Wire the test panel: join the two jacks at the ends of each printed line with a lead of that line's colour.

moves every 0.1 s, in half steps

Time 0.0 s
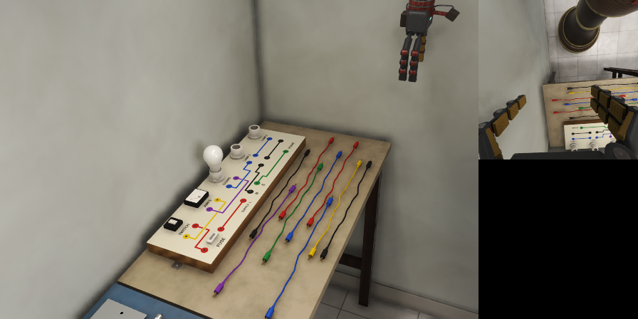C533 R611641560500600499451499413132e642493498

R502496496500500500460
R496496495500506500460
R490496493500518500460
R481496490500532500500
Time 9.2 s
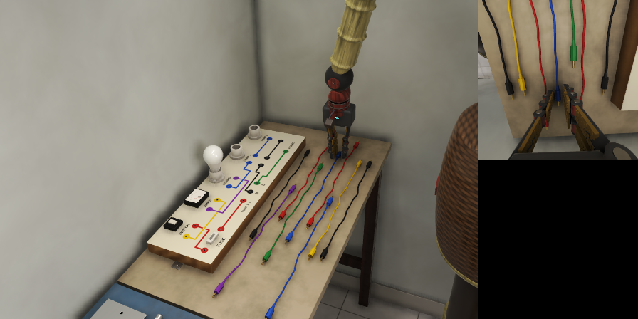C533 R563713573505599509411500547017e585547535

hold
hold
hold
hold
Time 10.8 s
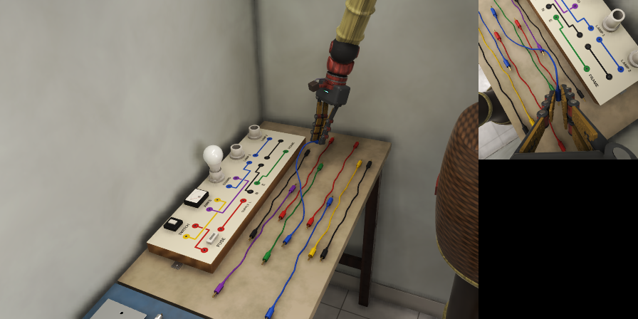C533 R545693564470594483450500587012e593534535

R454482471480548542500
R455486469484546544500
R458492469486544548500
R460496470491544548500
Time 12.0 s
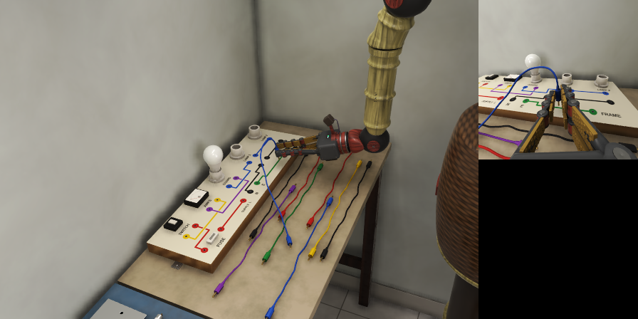C533 R512695553407522530530499595012e590575522

R395508529507514523500
R408510530505508515500
R431510522504504509500
R456510516
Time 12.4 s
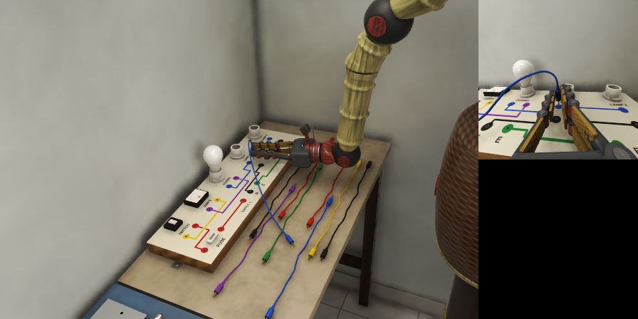C533 R495698559407511535535499594012e580588518

R478508506
hold
R501498498
hold
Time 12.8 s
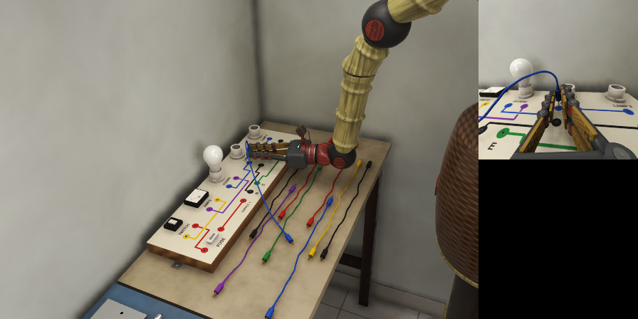C533 R493699560407511535535499594012e578590517

hold
R500500500499500502500
R498502499498500503500
R500506500
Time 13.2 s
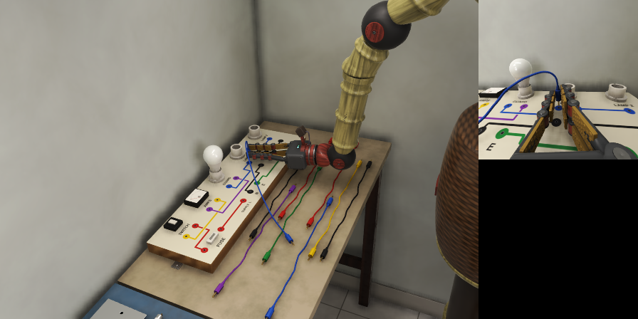C533 R493700560407510535535501594012e578591518

R501508498
R501506498
R501504498
R500502500
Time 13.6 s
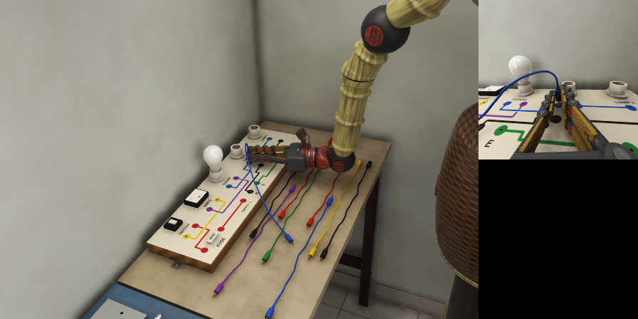C533 R493702560407510535535501594012e578593518

R500500500
hold
R504498498
R504502498
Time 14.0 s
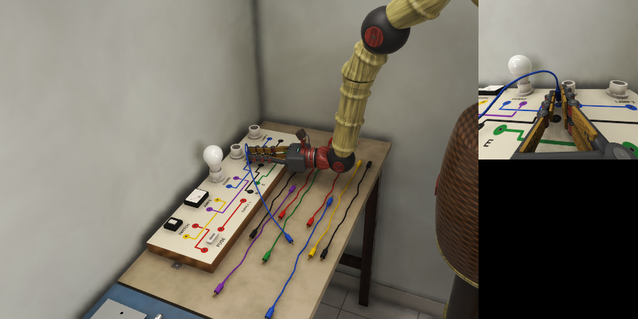C533 R493702560407510535535501594012e578594518

R503506499
R501506498
hold
hold
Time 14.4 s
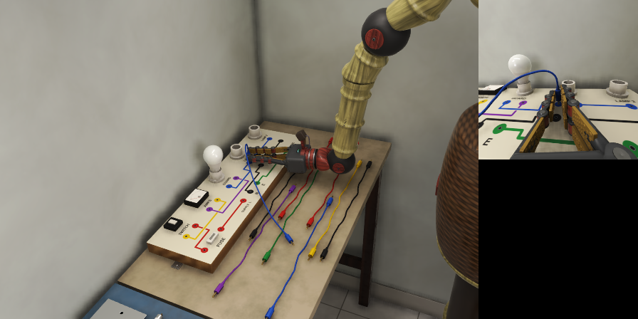C533 R493703560407510535535501594012e578595518

R501500498
R501498498499500497510
R501496498498500499507
hold
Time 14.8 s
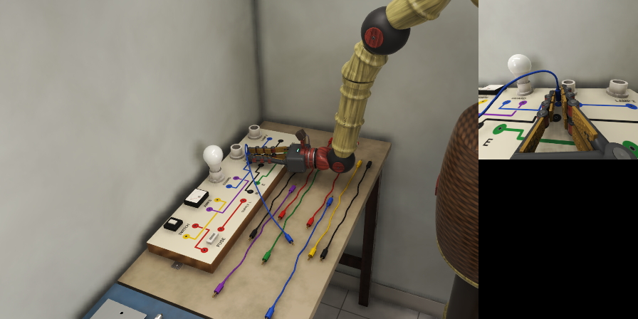C533 R493703560407511535535501594013e578594518

R501496498500500500500
hold
hold
hold
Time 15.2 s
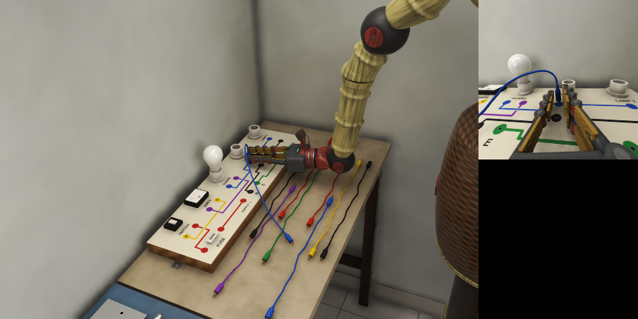C533 R493703560407511535535501594019e578594518

R499486502499500495500
R496476502497500489500
R493466505496500486500
R495470501495500488500
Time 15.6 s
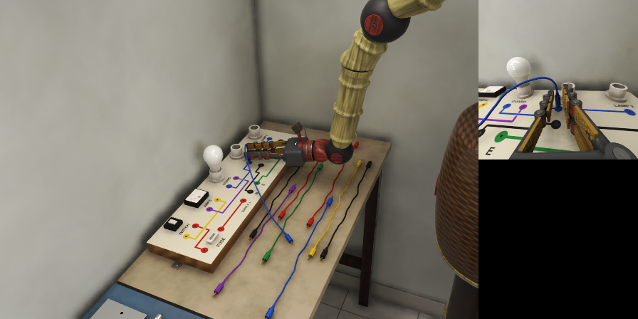C533 R492699561408518535535500594019e578587518

R496478502498500492500
hold
R501498498
R501496498500500500488
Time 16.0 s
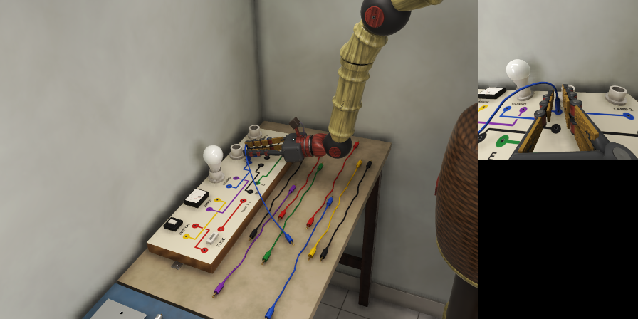C533 R491697561408521534535500594019e577582517

R501496498
hold
hold
hold
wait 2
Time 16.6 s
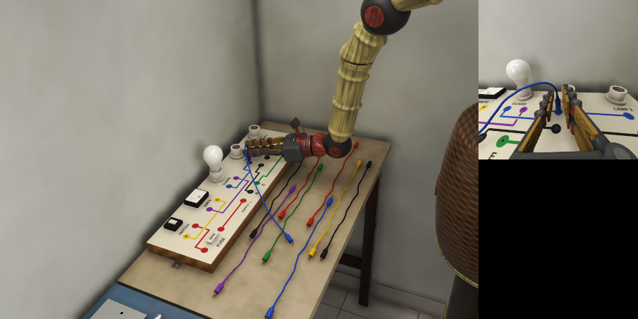C533 R491697561409521534535500594019e577582517

hold
hold
hold
R501498498
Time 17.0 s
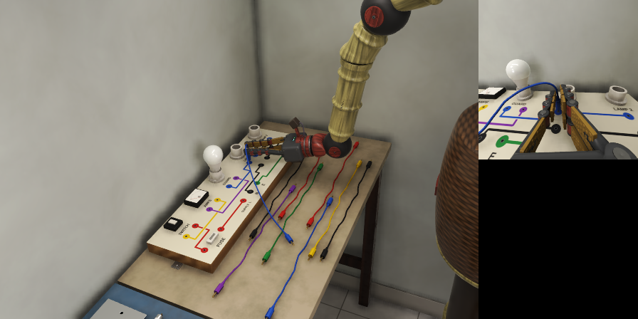C533 R491697561409521535535500594009e577582517

R504506498
R505516496
R506530494
R507538492498500499500
